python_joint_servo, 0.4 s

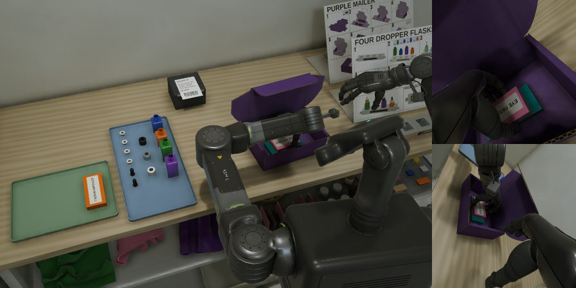R joints 73 42 -26 86 92 -92 -45, 567 -239 972, 21 13 -97, 23 96 18, 92, tips 15 -8 124, 21 97 127, 4 101 125, -12 101 121, -28 101 104. L joints 96 10 -90 89 47 -92 93, 573 -24 834, 4 1 -100, -97 -25 -4, 53, tips 16 -8 124, 22 -76 125, 4 -76 125, -12 -75 122, -27 -70 109. Torso joints 180. Base. Camera -340 371 1838, 67 -11 -73, -15 -99 2
right.servo_j([1.280, 0.737, -0.450, 1.506, 1.602, -1.604, -0.793])
right.gripper.move(0.092)
right.move_thumb(0.015, -0.008, 0.124)
right.move_index(0.021, 0.097, 0.127)
right.move_middle(0.004, 0.101, 0.125)
right.move_ring(-0.012, 0.101, 0.121)
right.move_little(-0.028, 0.101, 0.104)
left.servo_j([1.673, 0.167, -1.563, 1.555, 0.823, -1.611, 1.629])
left.gripper.move(0.053)
left.move_thumb(0.016, -0.008, 0.124)
left.move_index(0.022, -0.076, 0.125)
left.move_middle(0.004, -0.076, 0.125)
left.move_ring(-0.012, -0.075, 0.122)
left.move_little(-0.027, -0.070, 0.109)
torso.move(0.180)
base.move(0.000, 0.000, 0.000)

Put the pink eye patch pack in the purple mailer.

right.move_index(0.021, 0.102, 0.125)
left.gripper.move(0.074)
left.move_thumb(0.015, 0.001, 0.124)
left.move_index(0.022, -0.092, 0.125)
left.move_middle(0.004, -0.092, 0.125)
left.move_ring(-0.012, -0.093, 0.122)
left.move_little(-0.027, -0.094, 0.107)
